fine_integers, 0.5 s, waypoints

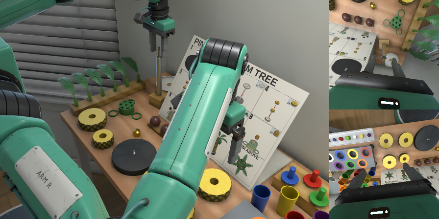R 407 -523 243, 0 0 -100, 0 100 0, 110. L 619 -85 227, 0 0 -100, 0 100 0, 46. Camera -1 -835 727, 52 60 -61, 76 -65 0
40740,-52281,24304,0,-31393,-35,11000,61923,-8549,22725,-23,31402,3,4615

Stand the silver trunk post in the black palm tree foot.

40720,-52270,24325,2,-31406,-15,11000,61897,-8580,18301,-18,31399,-24,4615
